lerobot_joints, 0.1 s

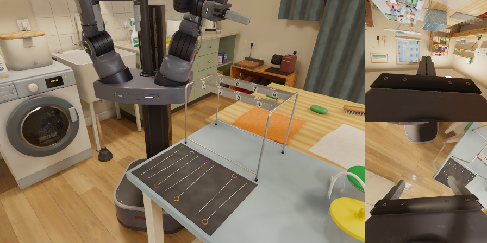R joints -52 28 -7 74 -10 92 46, 375 42 411, 0 0 -100, 0 100 0, 110. L joints 0 -14 10 131 -96 81 111, 331 428 429, 35 90 -25, -93 36 1, 1. Torso joints 587. Camera 1104 345 497, -87 -12 -49, -14 99 0
{"right_j1.pos": -52.3, "right_j2.pos": 28.3, "right_j3.pos": -7.4, "right_j4.pos": 74.0, "right_j5.pos": -10.4, "right_j6.pos": 92.4, "right_j7.pos": 46.1, "right_grip.pos": 100, "left_j1.pos": 0.3, "left_j2.pos": -14.3, "left_j3.pos": 10.4, "left_j4.pos": 131.2, "left_j5.pos": -96.3, "left_j6.pos": 81.2, "left_j7.pos": 110.7, "left_grip.pos": 1, "t1.pos": 587.5}

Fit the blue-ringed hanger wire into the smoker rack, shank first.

{"right_j1.pos": -52.3, "right_j2.pos": 28.3, "right_j3.pos": -7.4, "right_j4.pos": 74.0, "right_j5.pos": -10.4, "right_j6.pos": 92.4, "right_j7.pos": 46.1, "right_grip.pos": 100, "left_j1.pos": 0.4, "left_j2.pos": -14.0, "left_j3.pos": 10.3, "left_j4.pos": 131.6, "left_j5.pos": -96.6, "left_j6.pos": 81.0, "left_j7.pos": 111.4, "left_grip.pos": 4, "t1.pos": 587.5}
